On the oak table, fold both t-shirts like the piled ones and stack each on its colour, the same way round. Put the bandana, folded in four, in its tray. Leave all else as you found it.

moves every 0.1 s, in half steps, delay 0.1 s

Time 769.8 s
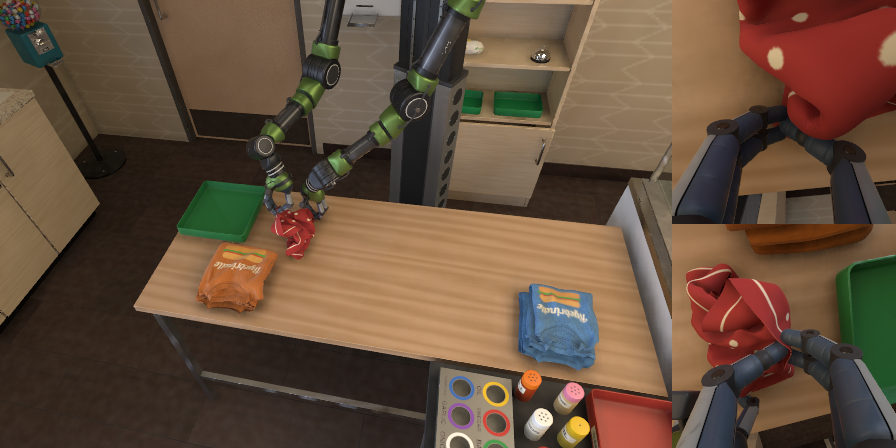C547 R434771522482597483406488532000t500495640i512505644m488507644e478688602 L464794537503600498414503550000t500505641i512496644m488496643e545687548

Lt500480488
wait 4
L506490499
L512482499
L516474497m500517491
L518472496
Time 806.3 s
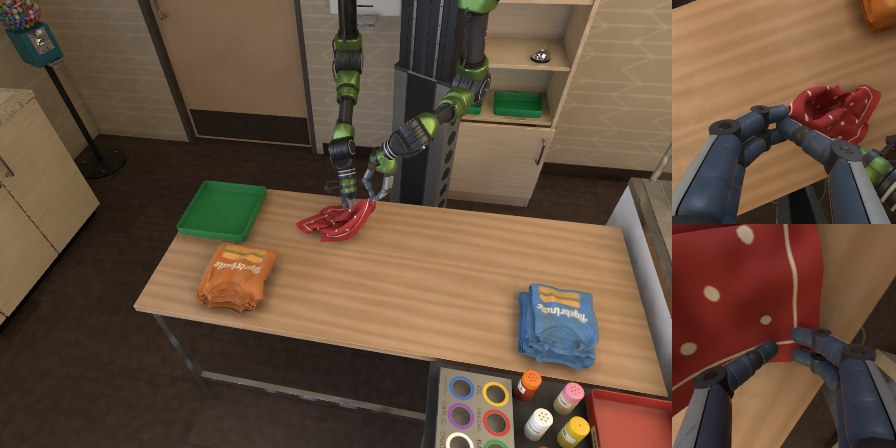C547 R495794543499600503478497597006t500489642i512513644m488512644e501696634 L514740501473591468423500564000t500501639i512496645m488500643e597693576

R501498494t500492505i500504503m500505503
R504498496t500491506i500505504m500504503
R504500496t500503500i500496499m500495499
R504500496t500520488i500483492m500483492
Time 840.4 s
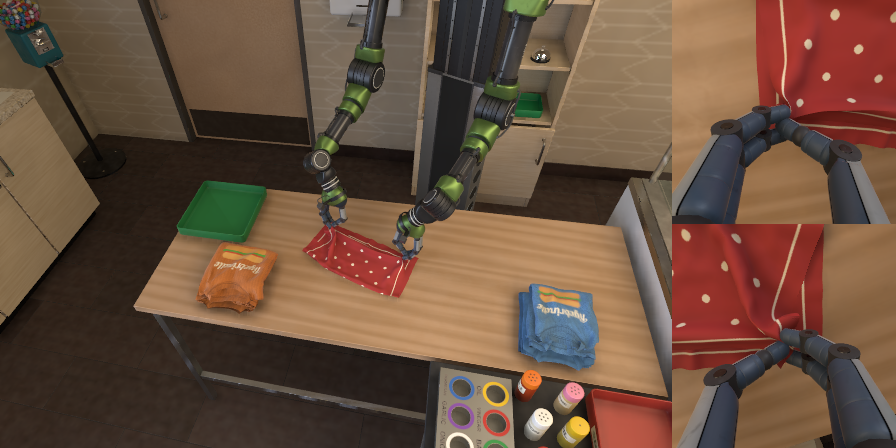C547 R480785516490598484415500553000t500497641i512505645m488506645e515691598 L539785479490598483415500552000t500500639i512498644m488500643e608695541

R510512517509500493500 L512512517512500495500
R510512517509500493500 L512512517511500493500
R509512515511500493500i500481489 L509512515511500493500
R507512511512500495500 L507514511509500493500
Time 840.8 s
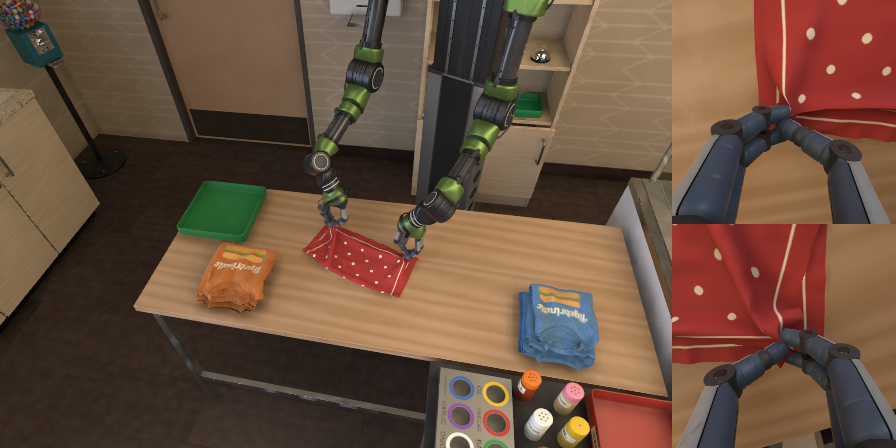C547 R482787518493599488415500553000t500497641i512505645m488506645e514690597 L541787482493599489415500552000t500500639i512498644m488500643e608694541

R505512506510500495500 L505514508509500493500
R502514504510500497500 L502514504507500493500
R502514502510500497500 L500512502507500493500
R502512500510500499500 L500512502505500493500
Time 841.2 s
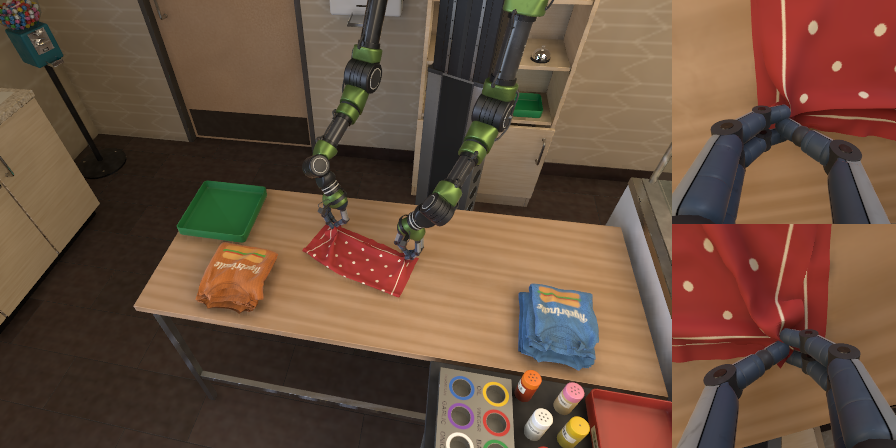C547 R482789519496600494415499553000t500497641i512505645m488506645e512689594 L541790483497600494415500552000t500500639i512498644m488500643e606694538

R502512502510500499500 L500512502505500492500
R500512500508500499500 L500512500503500492500
R500514502508500499500 L500512502503500492500
R500512500508500501500 L500512502503500494500
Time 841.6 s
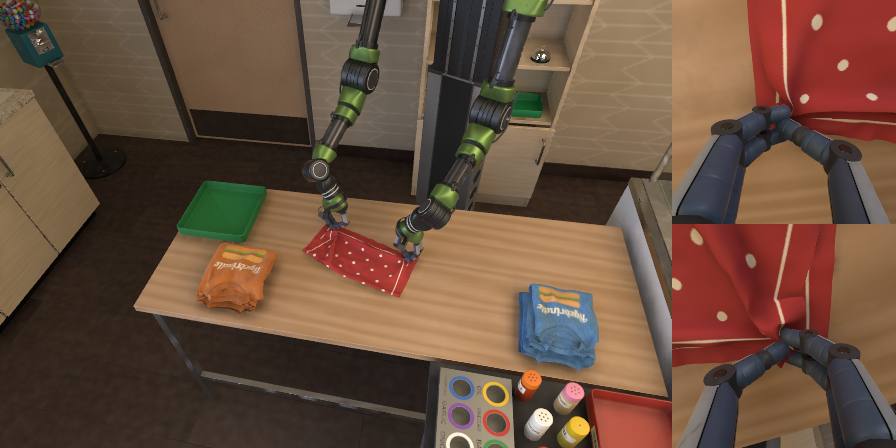C547 R482792519497600499415497553000t500497641i512505645m488506645e509687589 L541792483501600496415503552000t500500639i512498644m488500643e603693535

R502508502
hold
L502500502500500498500
hold
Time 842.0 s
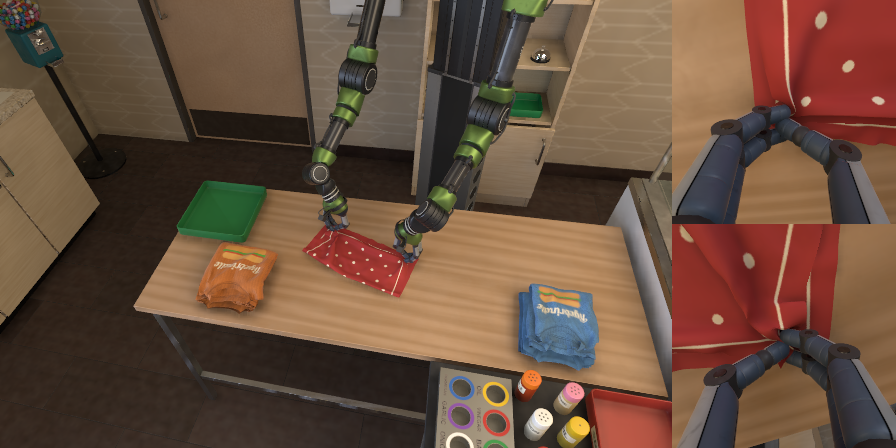C547 R482793519496600502415495552000t500497641i512505645m488506645e507685585 L541793483503600498415504552000t500500639i512498644m488500643e601692533

hold
hold
hold
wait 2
R498498504
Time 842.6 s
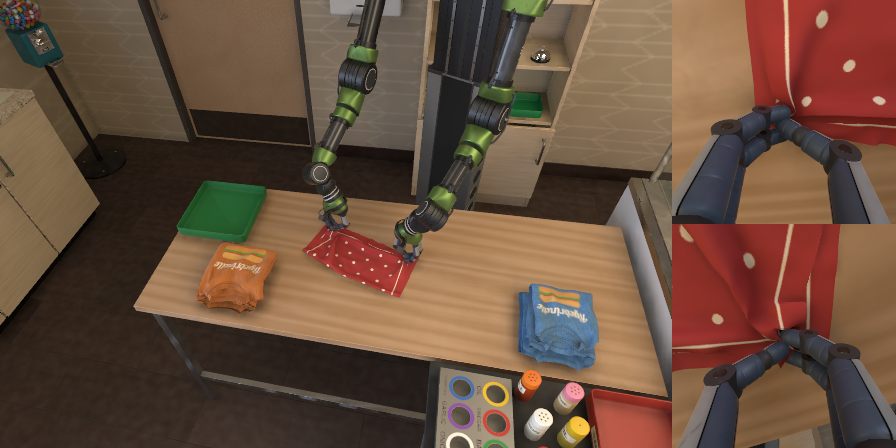C547 R482793519496600503415495552000t500497641i512505645m488506645e507685585 L541793483504600498415504552000t500500639i512498644m488500643e601692533

R496500504t500514493i500486493m500485493 L502500500m500515492
R495500507t500502500i500498498m500497498 L504500500t500489494i500512493m500509495
R493498507t500490504i500508501m500507501 Lt500502502i500500499m500498501
R493498507t500487505i500511502m500510502 L506500499t500511506i500492502m500490504
R493498507t500486505i500510502m500509502 L506498499t500513505i500489502m500489503
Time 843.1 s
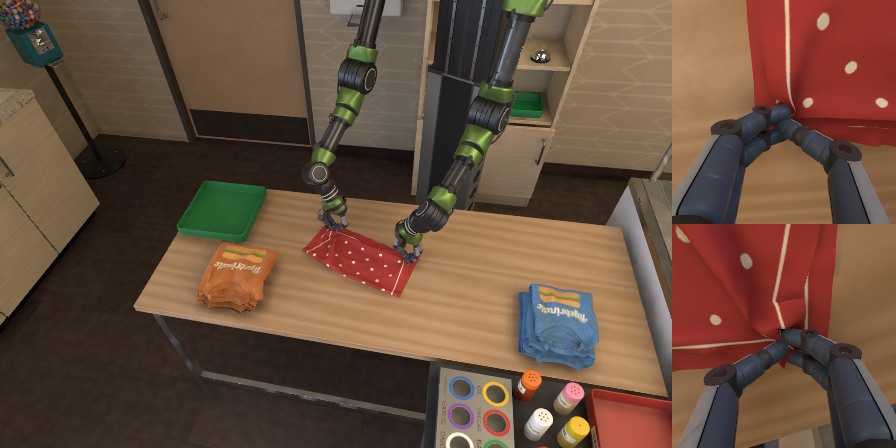C547 R481793520496600503415495552000t500495642i512507645m488508645e507685585 L542793482504600498415504552000t500501640i512498644m488499643e601692533

R493498507t500491502i500508501m500507501 L506498499t500511504i500492502
R495498507t500493501i500504500 Lt500507502i500495501m500493501
R495500507t500491500i500504500m500504500 L504500500
R495500507t500492500m500504500 L504500498t500505501i500497500m500497500
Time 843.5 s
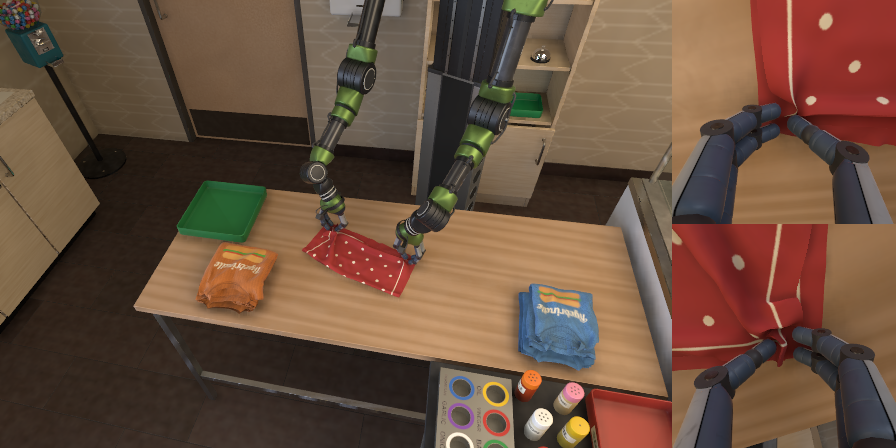C547 R480793521496600502415495553019t500482645i512518647m488517647e506684586 L542793482504600498415504552008t500513645i512488647m488487646e601692533

R493500507t500491500i500504500m500505500 L506500497t500505501
R493500509t500491500i500504500m500505500 Lt500506501i500497500m500498500
R493500509t500491500i500505500m500505500 L506500499t500506501
R495500507m500503500
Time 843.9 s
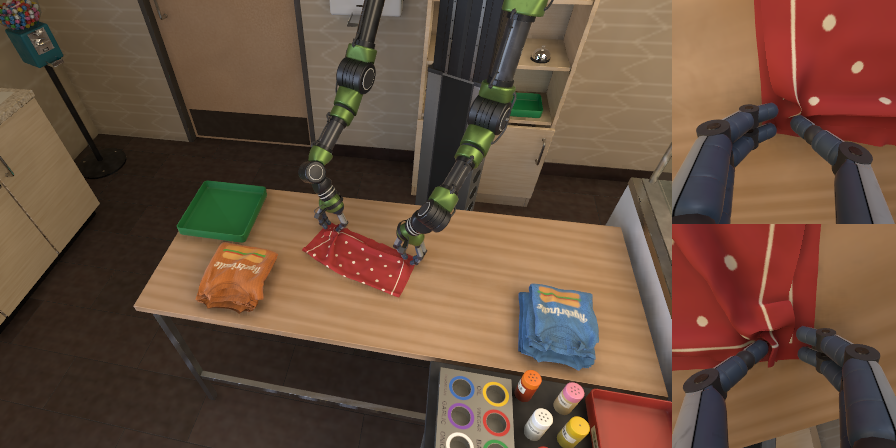C547 R479793521496600502415495552031t500474645i512521647m488522647e506684586 L543793482504600498415504552013t500516645i512485647m488485646e602692533

R496500504500500500500t500496501 L504502500
Rt500498501
Rt500500501
R500500502t500501501
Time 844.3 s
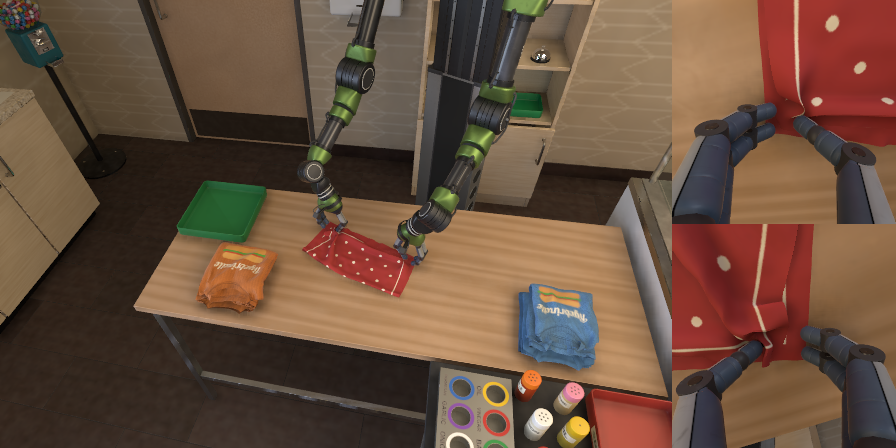C547 R478793522496600502415496552039t500469645i512525647m488525647e505684586 L543793481504600498415504552017t500519645i512484647m488484647e602692533

Rt500502501 Lt500502501
Rt500502501 Lt500501501
R500500502t500503500 L500500502
R500496502t500503500 L500496502
R500490504t500503500 L502492502t500501500
R502482502t500503500 L502484502t500500499
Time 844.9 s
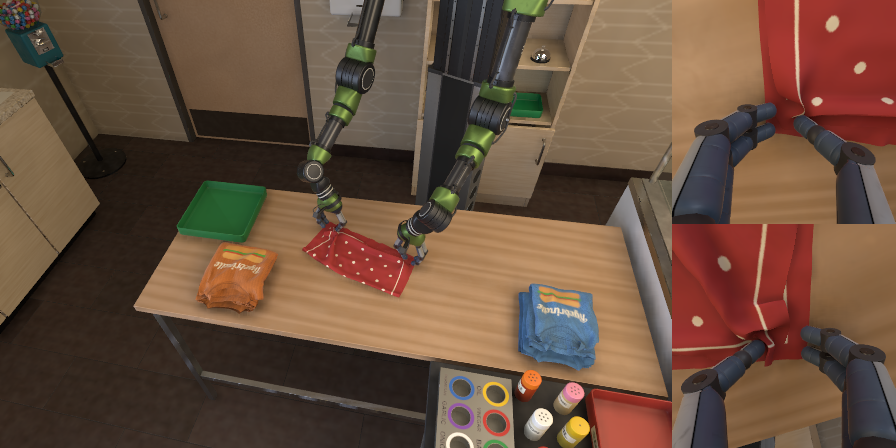C547 R478793522496600502415496552035t500473646i512525647m488525647e506685587 L543793481504600498415504552018t500519646i512484647m488484647e602692533

R502476502 L502476502t500499500
R503468506 L506468503t500499500
R499462510i500499500 L510460505i500499500m500499500
R496452520 L521452506
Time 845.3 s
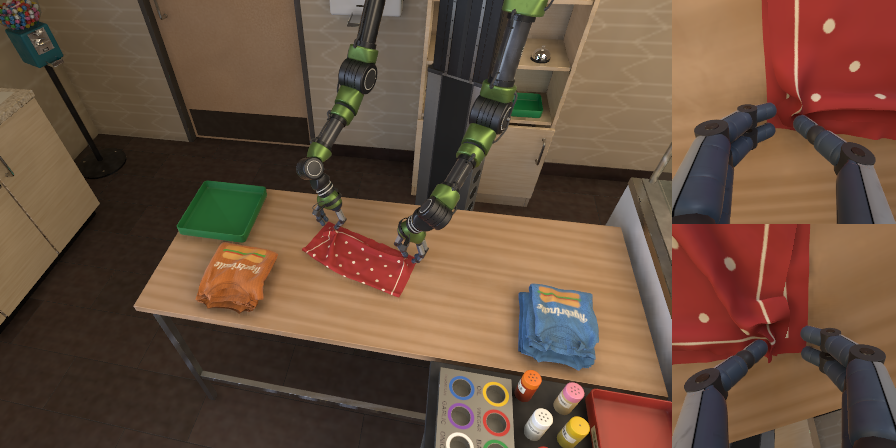C547 R478789522496600502415496552033t500474646i512525647m488525647e508686589 L544789481504600498415504552017t500518646i512484647m488484647e603693535

R492446527m500499500 L531446509t500501500i500498500m500497500
R491436537 L543436510m500498500
R490428545t500502500i500499500 L553430513t500503500i500497500m500497500
R487420553t500501500m500499500 L562420515
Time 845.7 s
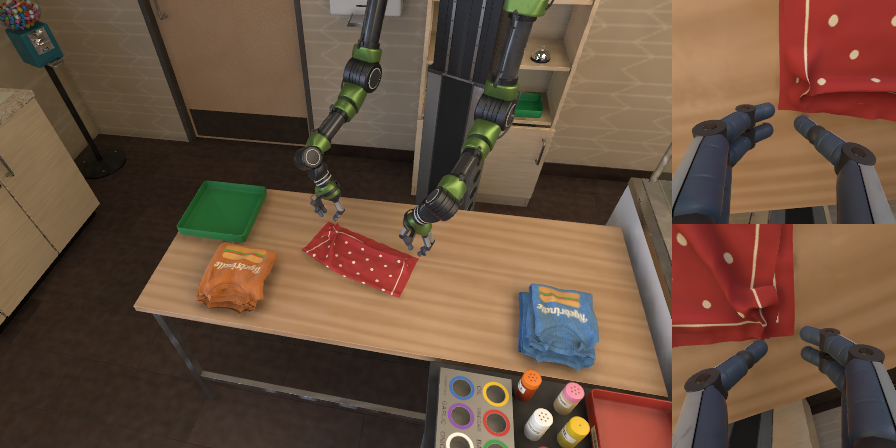C547 R476780526496600502415496552033t500475646i512524647m488524647e512690597 L549781482503600498415504552020t500519646i512482647m488482647e608694540

R487418555m500499500 L566418514
R490438543 L549438512
R494464527 L531464507
hold
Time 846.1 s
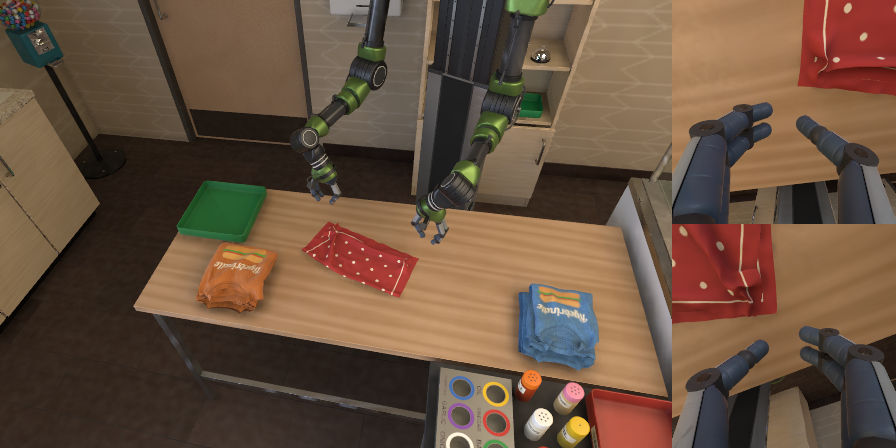C547 R475769534496600502415496552031t500476646i512523647m488523647e517693605 L558769484503600497415504552024t500521646i512480647m488480647e615695549

hold
hold
hold
R502498502 B501499500
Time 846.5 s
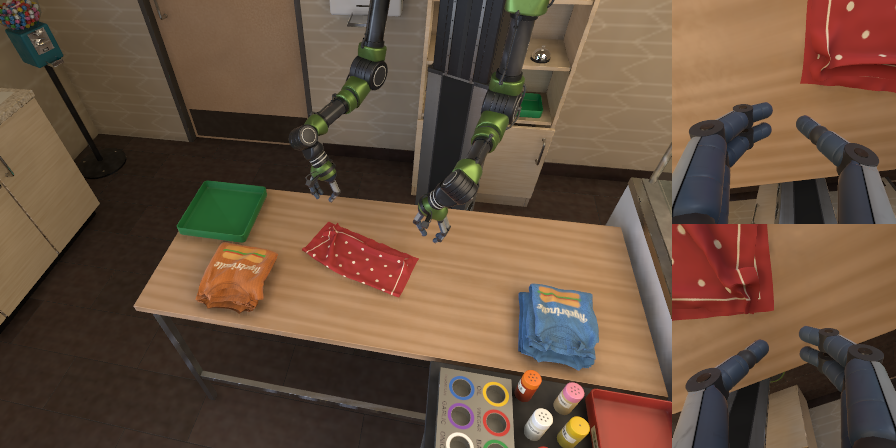C547 R474768534496600502415496552031t500476646i512523647m488523647e517693606 L558768484504600498415504552024t500521646i512480647m488480647e615695549

B507495501
B519487502
B532478503
L488502497 B541471504
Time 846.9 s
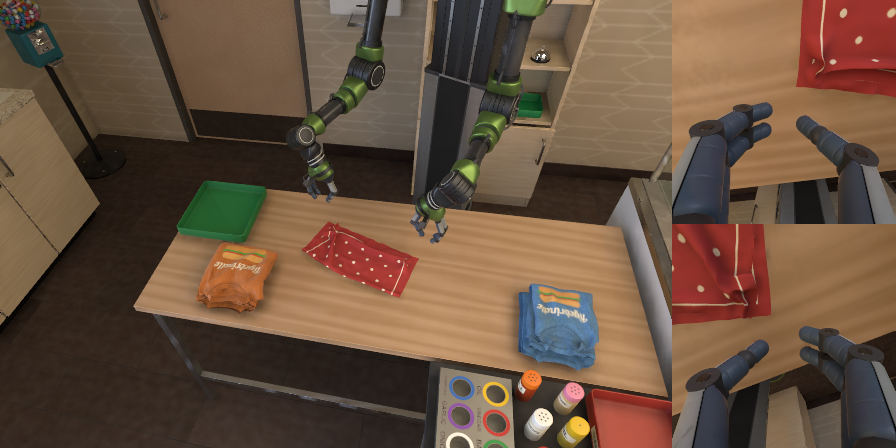C547 R470767533495600502415495552031t500476646i512523647m488523647e513693605 L555768483503600497415504552024t500521646i512480647m488480647e611695548

B545468504
B545469504
B539474504
B528481503
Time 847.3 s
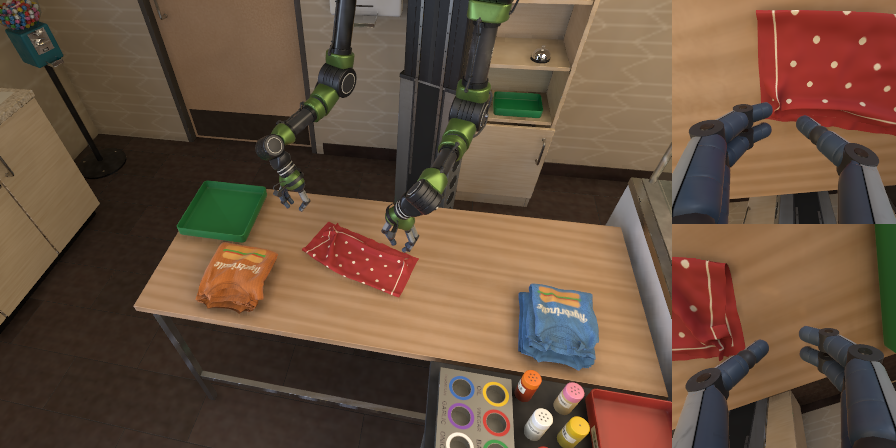C547 R443769523497600502414496551031t500476646i512523647m488523647e487693596 L528769475505600498414505551024t500521646i512480647m488480647e586695541

B514490502
hold
hold
hold
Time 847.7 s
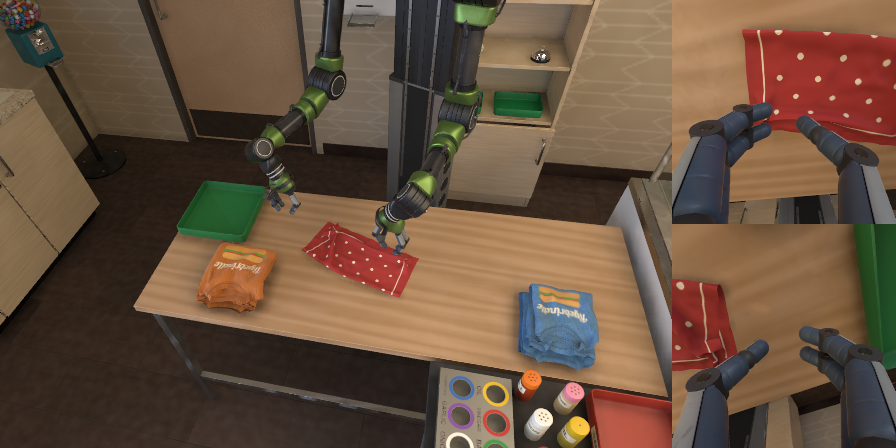C547 R442768523496600502414495551031t500476646i512523647m488523647e483693595 L527768474504600498414504550024t500521646i512480647m488480647e582696541

hold
hold
hold
hold
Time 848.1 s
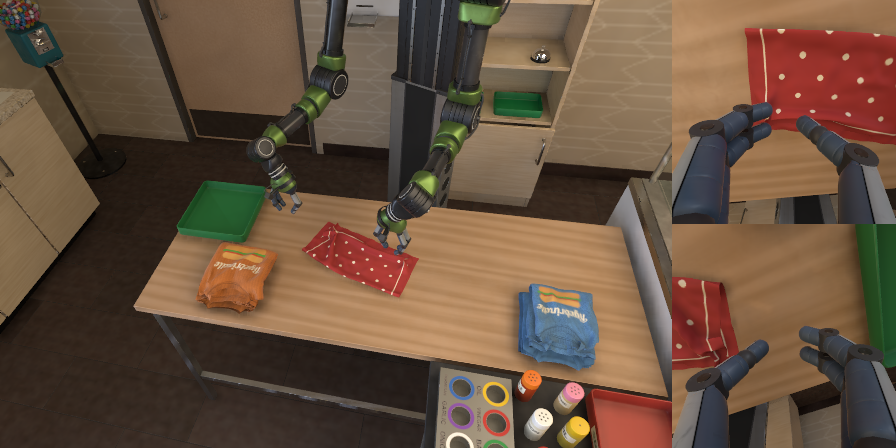C547 R441768522496600502414495551031t500476646i512523647m488523647e483693594 L526768474504600498414504550024t500521646i512480647m488480647e582695540

hold
hold
hold
hold
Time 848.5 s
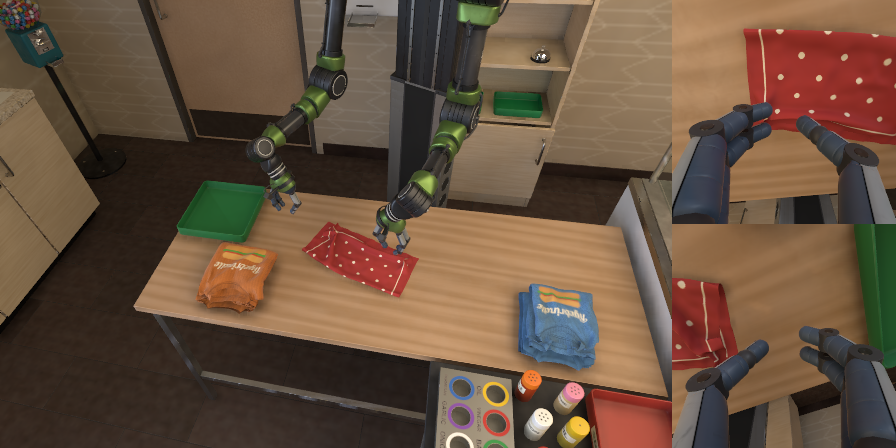C547 R442768522496600502414495551031t500476646i512523647m488523647e483693595 L527768474504600498414504550024t500521646i512480647m488480647e582695540

hold
hold
R500500502 L500500502
R502510502e500512500 L502510502e500512500
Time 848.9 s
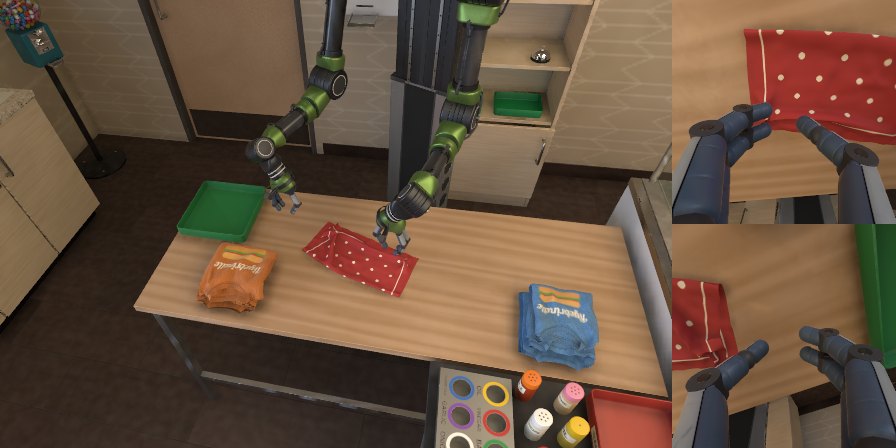C547 R441768522496600502414496551031t500476646i512523647m488523647e483693594 L526768474504600498414505550024t500521646i512480647m488480647e582695540

R502526504e500528498 L502526504e500528498
R502546502e498544498 L502546502e498544498
R500558502e498552496 L500560502e498554496
R500562500e498556496 L500562500e498556496
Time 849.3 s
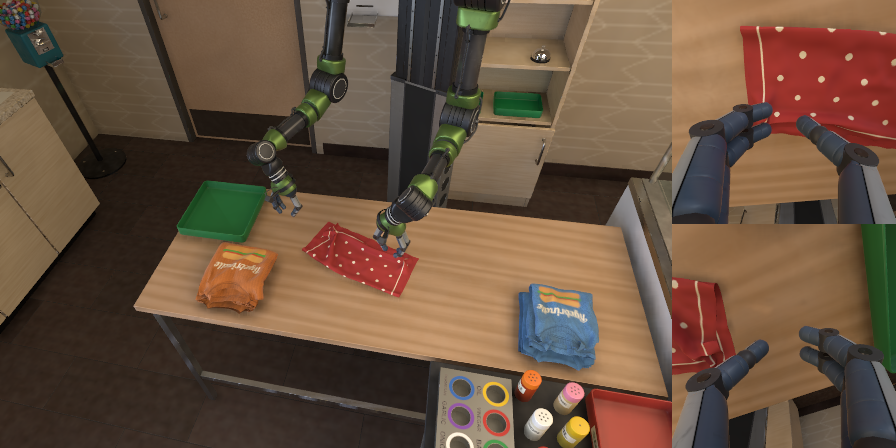C547 R442774522496600502414495551031t500476646i512523647m488523647e483698594 L527774474504600498414504550024t500521646i512480647m488480647e582701540

R500556500e500556498 L500556500e500558498
R500538502e500548500 L502538502e500548500
R502520502
hold
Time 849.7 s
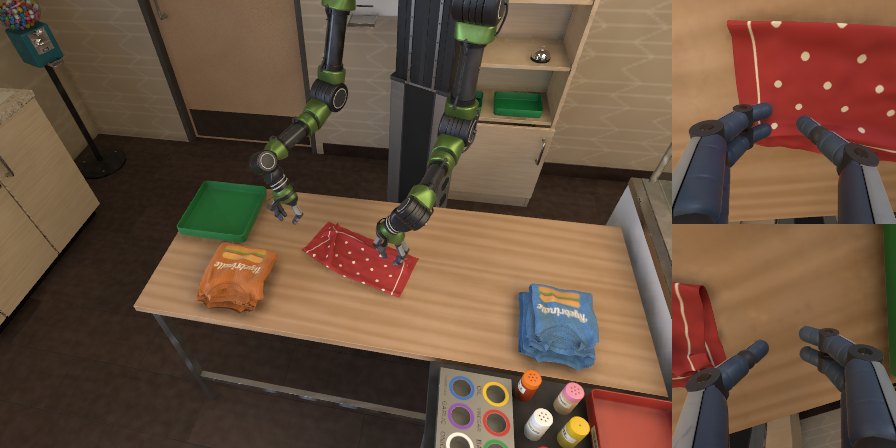C547 R441782522496600502414495551031t500476646i512523647m488523647e483706595 L526782474504600498414504550024t500521646i512480647m488480647e582709540

hold
hold
hold
L500500500
hold
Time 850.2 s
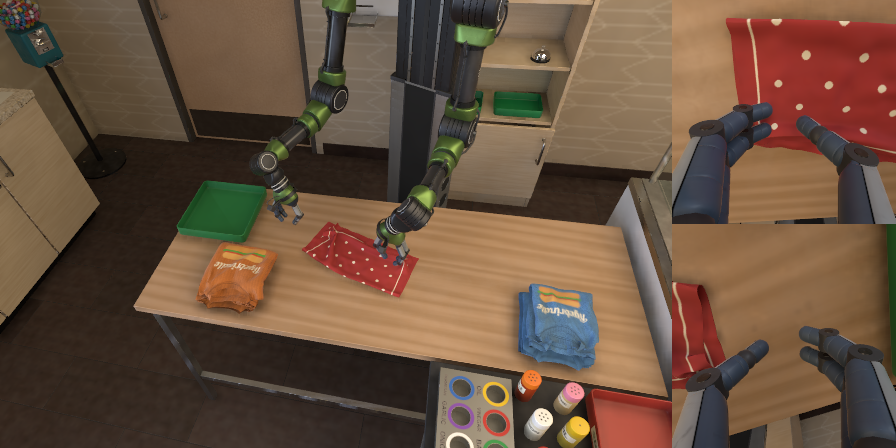C547 R442782522496600502414495551031t500476646i512523647m488523647e483707595 L527782474504600498414504550024t500521646i512480647m488480647e582709540

R514498497500504500500t500503499i500498500m500498500 L486500501498502504500t500496499i500502499m500502499
R539498487500510500500t500509497i500494498m500494498 L458500502493508509500t500488496i500509497m500509497
R562500476500514500500t500503500i500498500m500498500 L434500502489512515500t500495500i500505500m500505500
R576500469500518500500t500509497i500493498m500493498 L422502503487514517500t500497501
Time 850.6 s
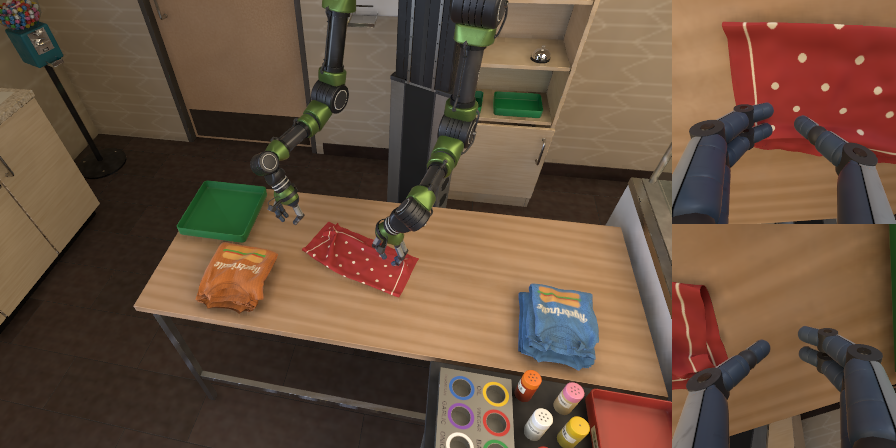C547 R444782521496600503415495553022t500481644i512520646m488520646e485707595 L523782474501600496415503552012t500514644i512485645m488485645e581709539

R577500467498518500500t500500501i500499501m500499501 L422504501487512517500t500499502i500502502m500502502
R576500469498518500500t500501501i500497501m500497501 L426504501487512515500t500497501i500504501m500504501
R574500469498516500500t500504499i500496499m500497499 L430504500489510515500t500495500i500505500m500505500
R570498470498514500500t500501501i500498500m500498500 L436506502491510513500t500495500i500506500m500506500
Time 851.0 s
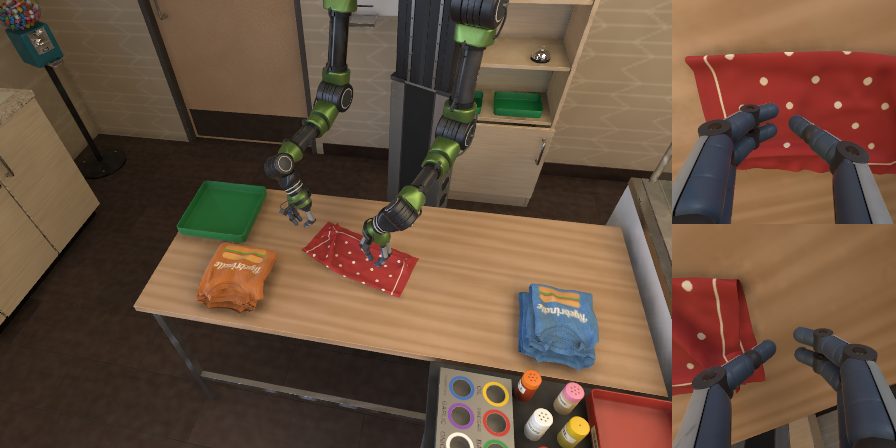C547 R455782516496600503420495560018t500483645i512518646m488518646e488708597 L512783474493599490418500557009t500513646i512487647m488487647e580709538

R568500472500514498500t500503499i500497499m500497499 L444508499493508511500t500494500i500506500m500506500
R564500472500512498500t500511495i500491497m500490497 L450510498495506507500i500506500m500506500
R560502473t500499500i500501500m500501500 L458512498496504504500t500494498i500505498m500505498
R558502475498506500500t500505498i500496499m500496499 L462518499t500485492i500512494m500512494
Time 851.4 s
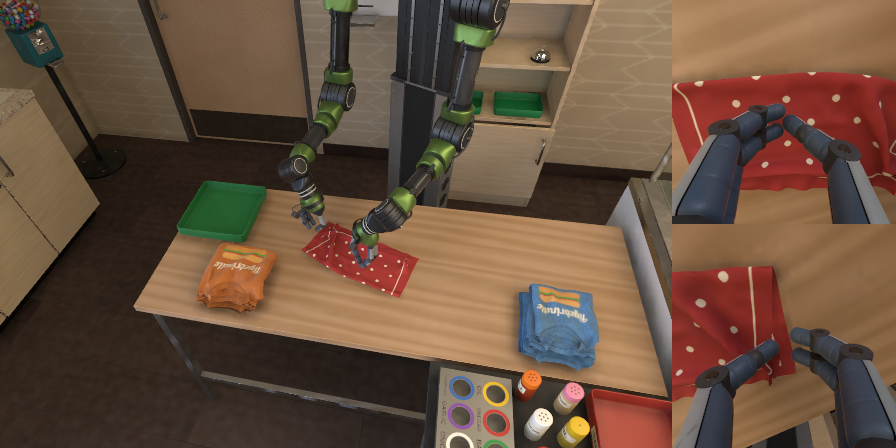C547 R467782511497600503425495567003t500491642i512511644m488511644e491708598 L501784473487598486421498561000t500506646i512494647m488494647e576708534

R556504475t500495503i500502502m500502502 L468522497t500480489i500515492m500516492
R554508475t500502500i500498500m500498500 L472530498t500481489i500515492
R552516473t500511496i500491497m500491497 L476532498t500489494i500510496m500510496
R550524474t500501500i500499500m500499500 L482532500t500497499i500503499m500503499
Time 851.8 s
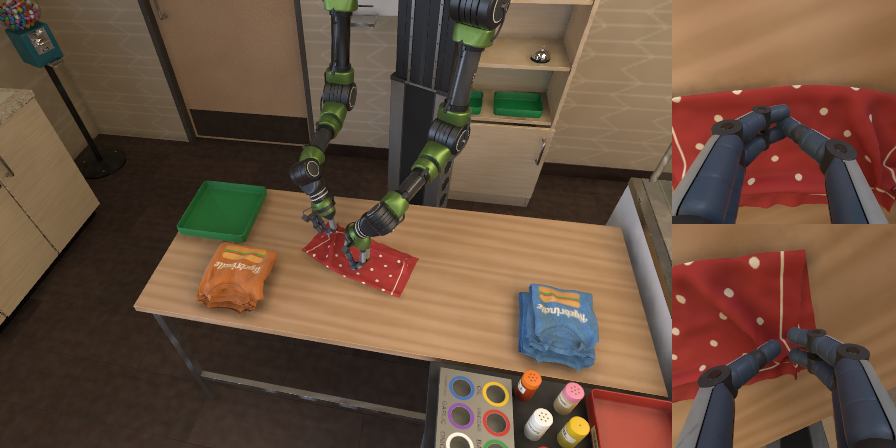C547 R474783507496600503427495568006t500489644i512512645m488512645e492708597 L496788473486598486421498562000t500501643i512497645m488497645e573708531

R544530476t500494503i500504502m500504502 L488526499t500502500i500499500m500499500
R536532481i500506503 L494518501t500501500i500499500
R527528486 L498512502
R517524492 L500508502i500501500m500501500
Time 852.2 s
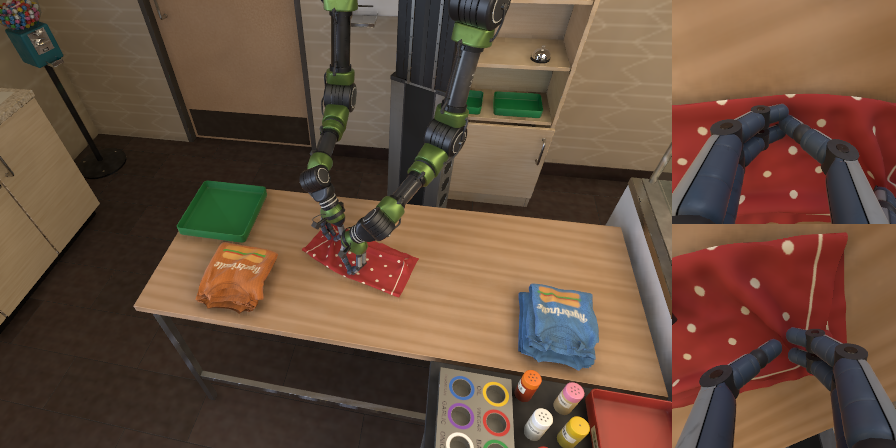C547 R481787503496600503427495568007t500488645i512512646m488512646e492707594 L494792472486598486421498562000t500504644i512496646m488496646e570707529

R512520495 Lt500494497i500505498m500505498
R506518497 Lt500483490i500514493m500514493
R504514498 Lt500474482i500522488m500522488
R502512500 Lt500474482i500522487m500522487
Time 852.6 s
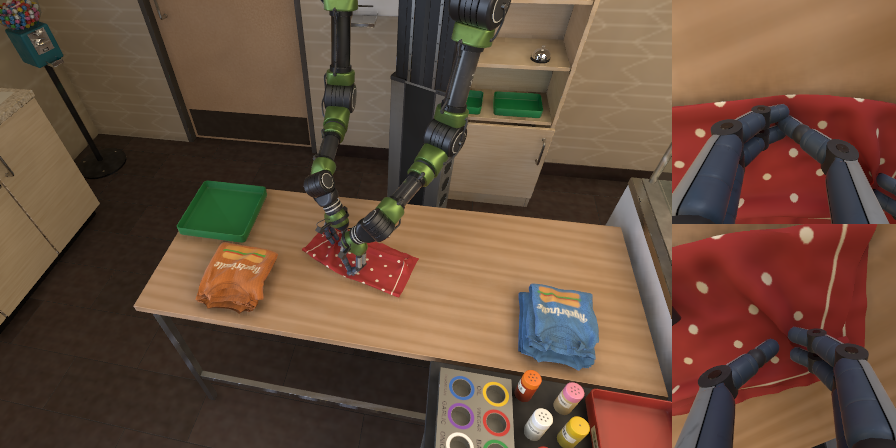C547 R484791501497600503427496568009t500486645i512513647m488513646e492707592 L494793472486598486421498562000t500502643i512497645m488497645e570707528

R502508500 Lt500476484i500521488m500521488
Lm500519489
Lt500479485i500519489
hold
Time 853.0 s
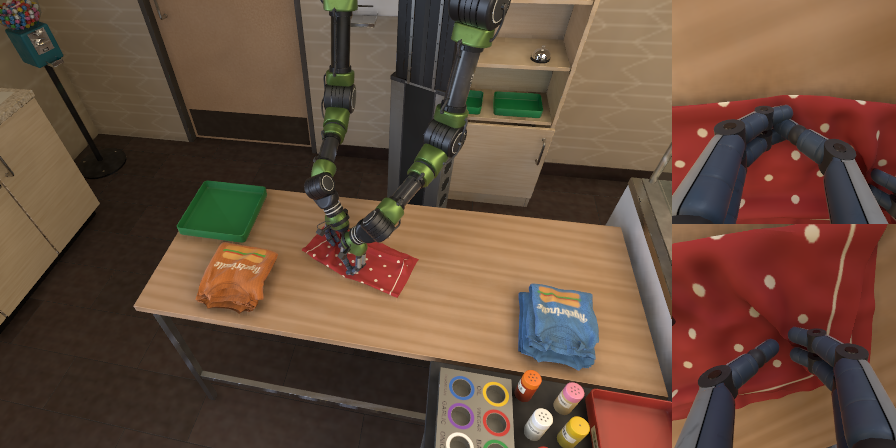C547 R484793501497600503427496568010t500486645i512513647m488513646e492707591 L494793472486598486421498562000t500498641i512500644m488500644e570707528

R500500502
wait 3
L500500502
R500500502500500498500 L500502502
L500504502
R500500502498500498500
R500500502498500498500
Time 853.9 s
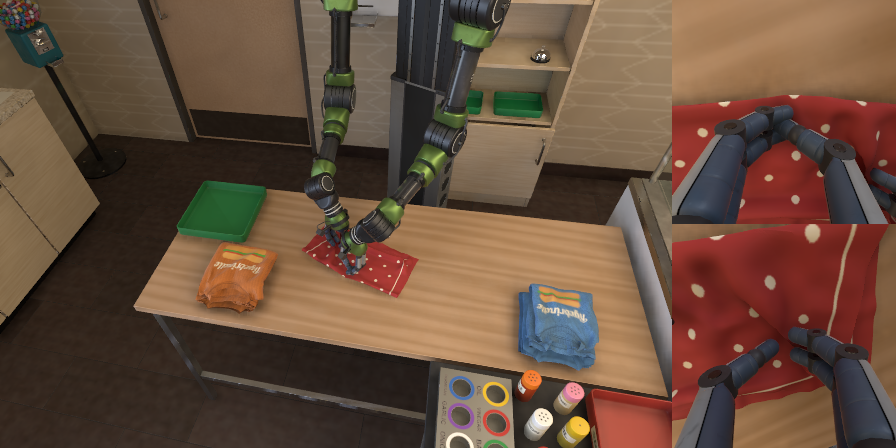C547 R484793501497600503427496568010t500486645i512513647m488513646e492707591 L494793472486598486421498562000t500498641i512500644m488500644e570707528

hold
Rt500499500
hold
hold
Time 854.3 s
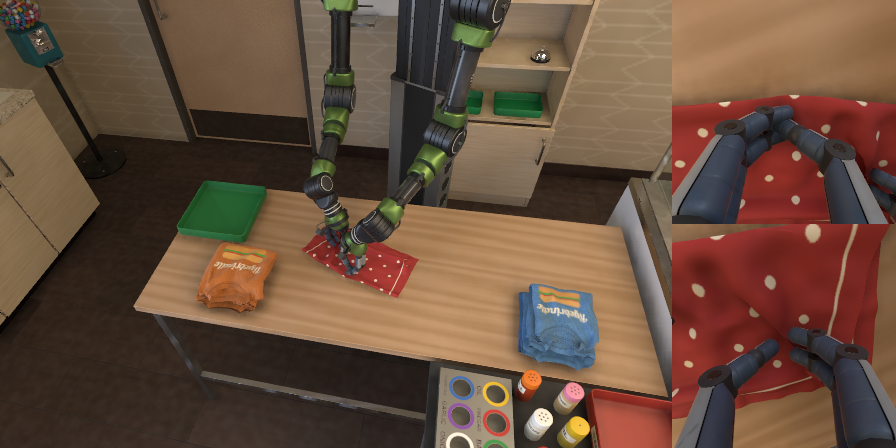C547 R484793501498600502427497568010t500486645i512513647m488513646e492707591 L494794472486598486421498562000t500498641i512500644m488501643e570707528

hold
R497500514
R492500525
R489500535
R487500537
R489500539
